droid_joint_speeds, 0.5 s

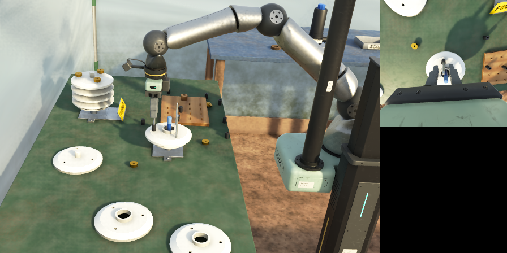R joints -70 48 38 67 -29 74 20, 42 639 139, 0 0 -100, 100 -7 0, 26. Torso joints 495. Base. Camera -1235 608 774, 88 -6 -47, -3 -100 6

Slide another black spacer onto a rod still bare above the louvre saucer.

[0.29, -0.14, 0.16, 0.11, -0.01, 0.08, -0.78, 0.76, 0.000, 0.000, 0.000, 0.000]
